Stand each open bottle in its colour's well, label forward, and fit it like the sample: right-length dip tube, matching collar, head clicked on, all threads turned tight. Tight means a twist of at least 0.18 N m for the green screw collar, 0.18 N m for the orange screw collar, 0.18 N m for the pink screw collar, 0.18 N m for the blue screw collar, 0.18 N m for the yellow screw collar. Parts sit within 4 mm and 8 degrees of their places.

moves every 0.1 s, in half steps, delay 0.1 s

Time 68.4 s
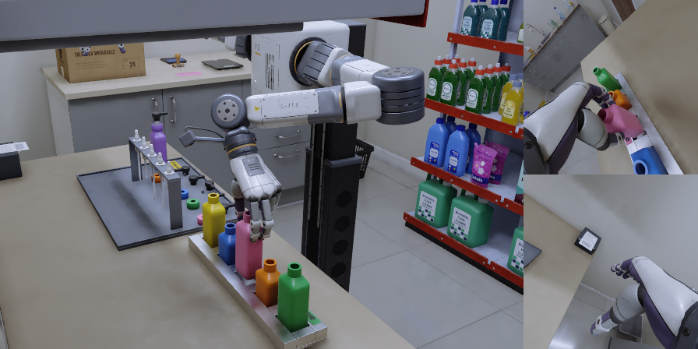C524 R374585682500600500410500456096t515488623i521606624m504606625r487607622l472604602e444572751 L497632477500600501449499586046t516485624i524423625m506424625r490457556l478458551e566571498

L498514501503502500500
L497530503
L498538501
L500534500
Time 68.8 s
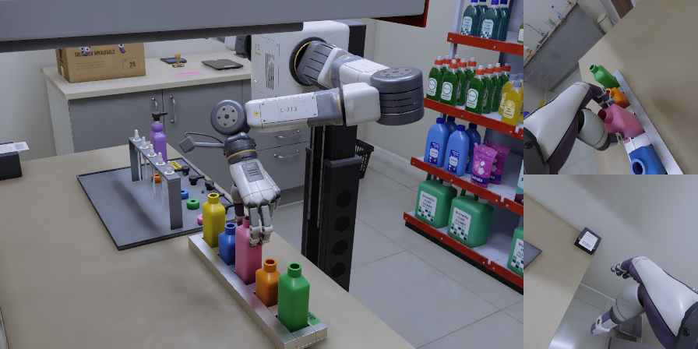C524 R374585682500600500410500456096t515488623i521606624m504606625r487607622l472604602e444572751 L496636478500600502450498587046t516485624i524423625m506424625r490457556l478458551e565571498

L500522500
Lt501476495
hold
L500502500
hold
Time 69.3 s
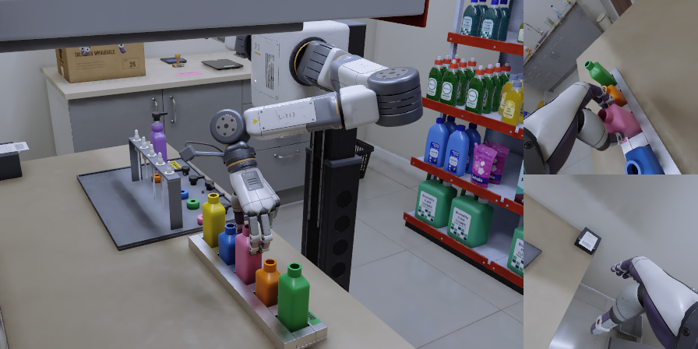C524 R374585682500600500410500456096t515488623i521606624m504606625r487607622l472604602e444572751 L496639478500600502450498586046t515485624i524423625m506424625r490457556l478458551e564571498

hold
L500500500t500488498i499507499m500506498
L500498500t500501500i500501500m500501500
L500496500t500502500i500498500m500498500
L500490500t500503500i500495500m500496500
L500468500t500508500i500489500m500490500r500501502l500501501
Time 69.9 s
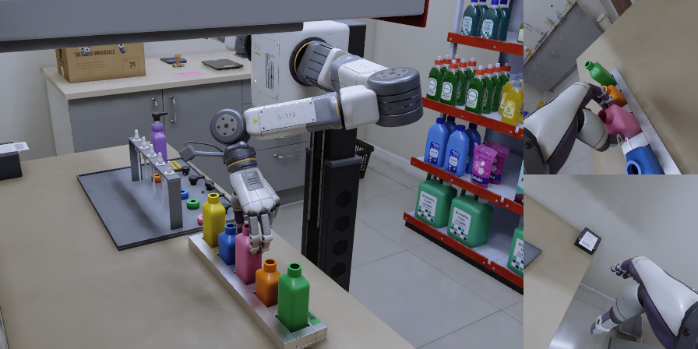C524 R374585682500600500410500456096t515488623i521606624m504606625r487607622l472604602e444572751 L496638478500600502450498586052t515488624i524421625m506421625r490457556l478458551e564571498

L500444500t500507500i500491500m500491500r500500504l501503503
L500436500t500503500i500495500r500501503l500501504
L501444502m500499500r500502506l500501503
L500468500i500501500r500502505l500499504
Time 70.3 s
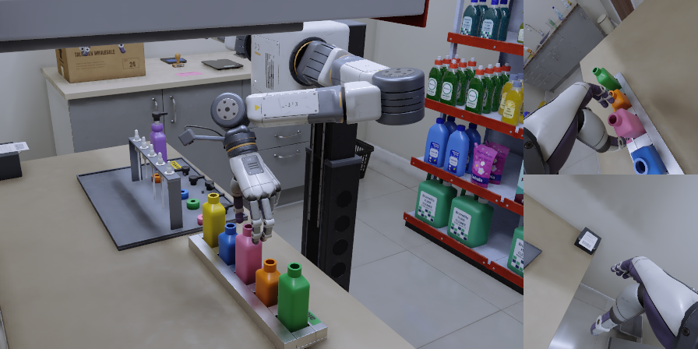C524 R374585682500600500410500456096t515488623i521606624m504606625r487607622l472604602e444572751 L496628478500600502450498586066t515494624i524413626m506413625r490458560l478460554e566571499

L500488500r500501505l501501504
Lr500500502l501501504
Lr500500502
hold
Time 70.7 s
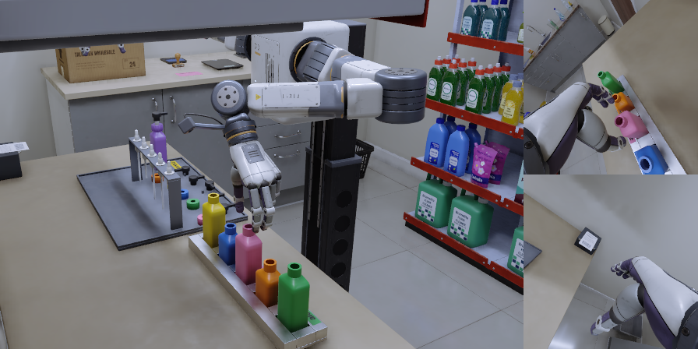C524 R374585682500600500410500456096t515488623i521606624m504606625r487607622l472604602e444572751 L496625478500600502450498586065t515493624i524413626m506413625r490460566l479461560e566571499

Lt500502500i498497500m500505499
Lt500508501i496491501m499521490
Lt500514500i493485500m499536472
Lt500515499i493486498m500534461
Lt501510498m503519463
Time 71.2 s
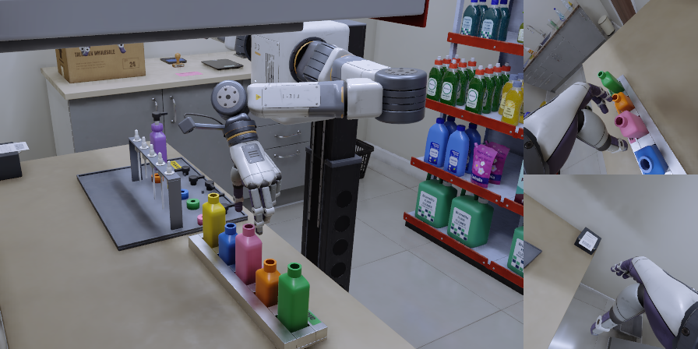C524 R374585682500600500410500456096t515488623i521606624m504606625r487607622l472604602e444572751 L496625478500600502450498586067t515505625i518400626m504445605r490460566l479461560e566571499

Li498496499
hold
Lm500500497
L497498503500502500500t500495501i500505501
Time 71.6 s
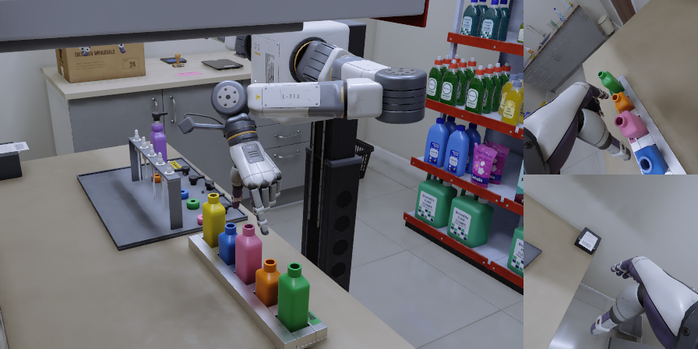C524 R374585682500600500410500456096t515488623i521606624m504606625r487607622l472604602e444572751 L496625478500600502450498586071t515512623i515396624m507456576r490460566l479461560e566571499

L483490523500506500500t500489501i500512501
L466482546500512500500t500485501i500512501
L449482566500516500500t500488500i500508499
L436486582500520500500t500489500i500508499
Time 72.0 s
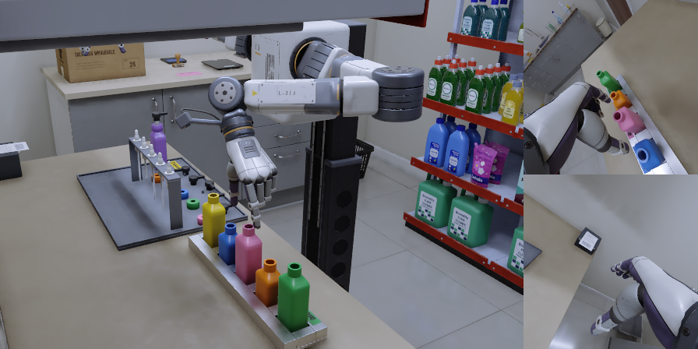C524 R374585682500600500410500456096t515488623i521606624m504606625r487607622l472604602e444572751 L492623484500600502455498589051t516499625i515409626m507456575r490460566l479461560e561568497

L431490589500520500500t500487500i500510500
L431490589500520500500t500488500i500512500
L433492587500520500500t500489500i500512500e409462499
L431492589500520500500t500491500i500511500e403462505
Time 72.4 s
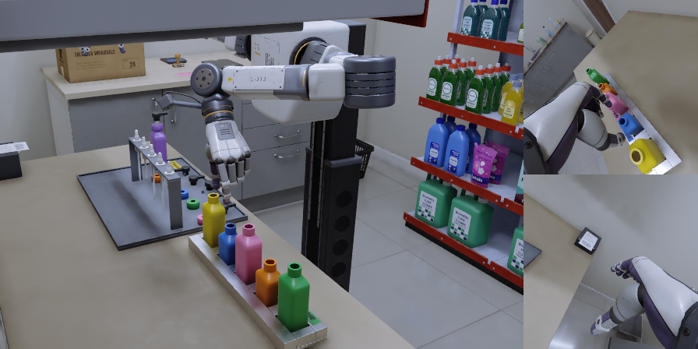C524 R374585682500600500410500456096t515488623i521606624m504606625r487607622l472604602e444571751 L476621504501600501470499595028t515483625i515424626m507456575r490460566l479461560e544561496

L433490590500520500500t500493500i500505500e403464510
L433492590500520500500t500498500i500503500e401470517
L430490590501520502500i500503499e397462528
L431490589501520502500t500493498i501511498m500500498r500500498l500500499e402452537
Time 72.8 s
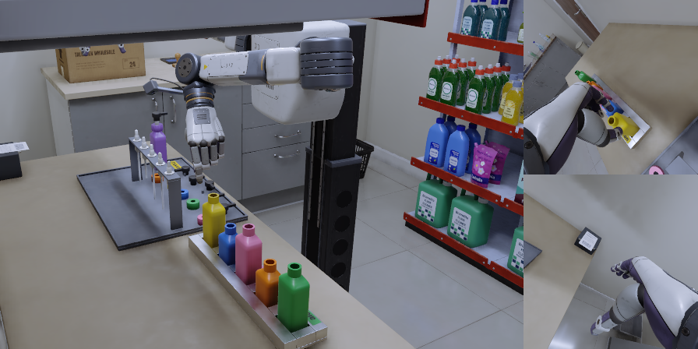C524 R374586682500600500410500456096t515488623i521606624m504606625r487607622l472604602e444571751 L462619522501600501483499599019t515477625i515430625m507456574r490460566l479461560e523554500

L433490587501520502500t500495499i500505499m500500499r500500499e405458543
L437494584500518500500t501488498i501510498m500500498r500500498l500499498e410474543
L447502570500516500500t500503501i499494501m500500501r500500501l500500501
L463508548500514500500
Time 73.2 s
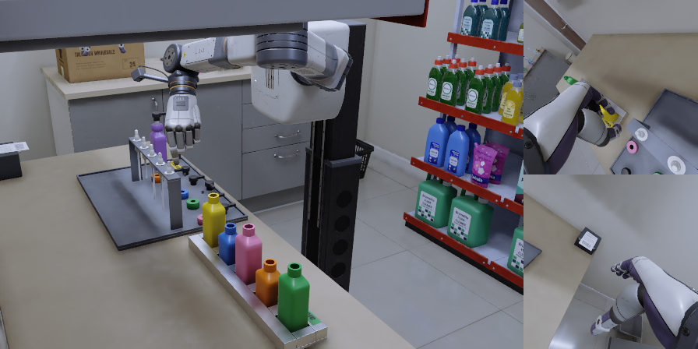C524 R374585682500600500410500456096t515488623i521606624m504606625r487607622l472604602e444571751 L451617538501600500495500600006t516469623i516439624m507456573r490460565l479461558e504547508

L481508524t499507501
hold
L502500499501500502500
hold
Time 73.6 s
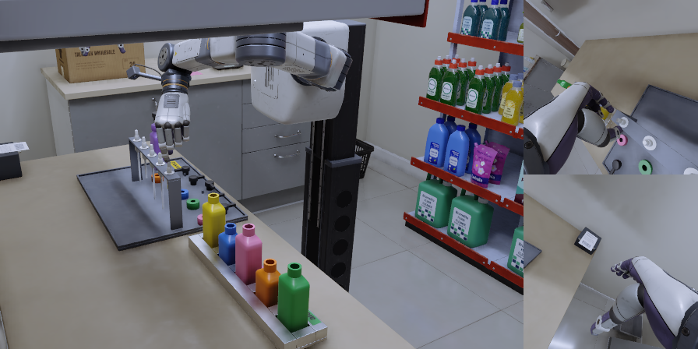C524 R374585682500600500410500456096t515488623i521606624m504606625r487607622l472604602e444571751 L447619542501600500500500600017t515476624i515431625m507456574r490460566l479461560e501548510

L500502500t500494500i500504500
L500518500t500495500
L502536499498500501500t500495500i500505500
L500544497t500496500i500505500
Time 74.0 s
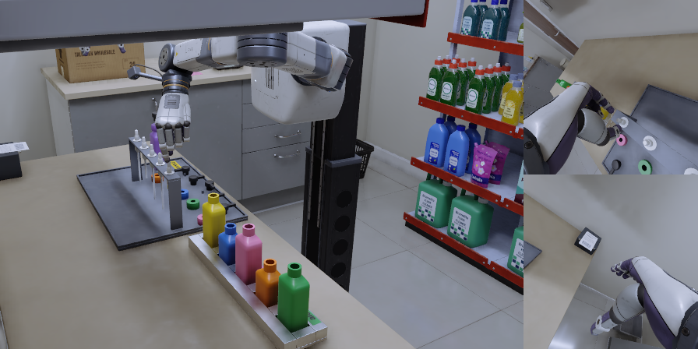C524 R374586682500600500410500456096t515488623i521606624m504606625r487607622l472604602e444571751 L447622542500600500500500600010t515471624i515435625m507456574r490460566l479461560e500550510

L500540497t500496500i500505500
L500524500t500496500i501505500
Lt500496500i501505500
Lt500496500i501505500
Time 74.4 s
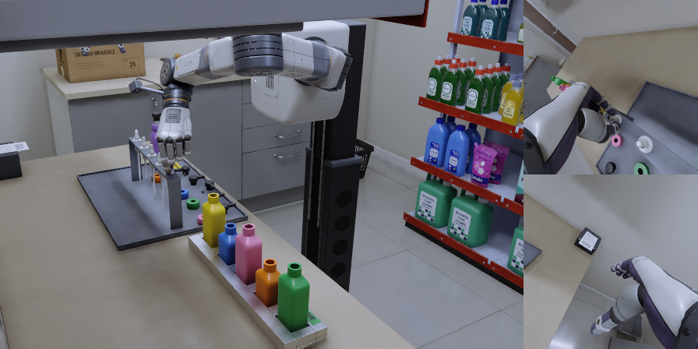C524 R374585682500600500410500456096t515488623i521606624m504606625r487607622l472604602e444571751 L447628542500600500500500600003t515467624i516440625m507456574r490460566l479461560e499553510

Lt499500500i500501500
Lt500496498i500505498m500500499r500500499l500500499
Lt501491497i501509497m500500497r500500497l501500497
Lt502488496i502510496
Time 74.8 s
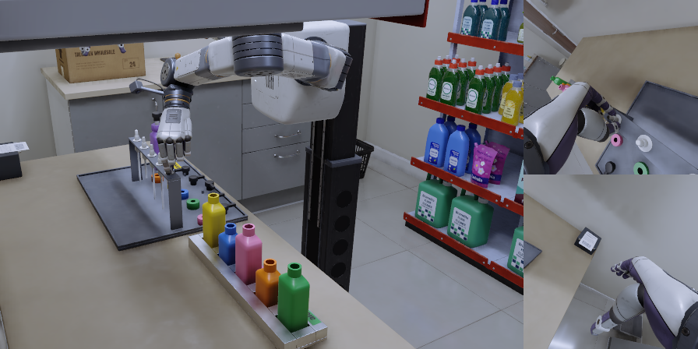C524 R374585682500600500410500456096t515488623i521606624m504606625r487607622l472604602e444571751 L447628542500600500500500600001t515466624i516443625m507456573r490460565l479461559e499553510

Lm500500497r500500497l501499497
Li501510497m500500497r500500497l501500497
Lt501489497i501510497m500500497r500500497l500500498
Lm500500497r500500497l500500498
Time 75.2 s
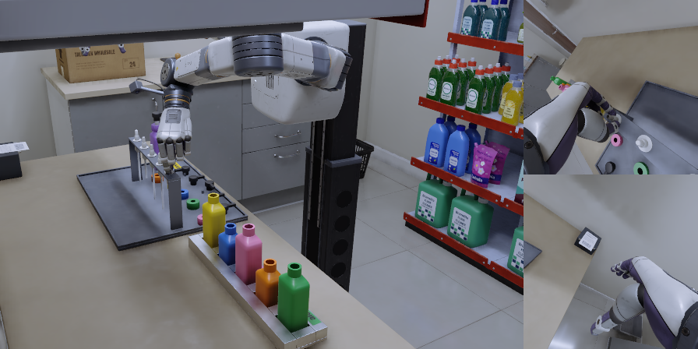C524 R374585682500600500410500456096t515488623i521606624m504606625r487607622l472604602e444571751 L447627542500600500500500600001t515465624i516443625m507456569r491460561l479461555e499553510

L500496500
L500472500i502511496m500500497r500499497l500499498e508480501
L500442500e517466501
L500420500m500500497l500499498e523444509
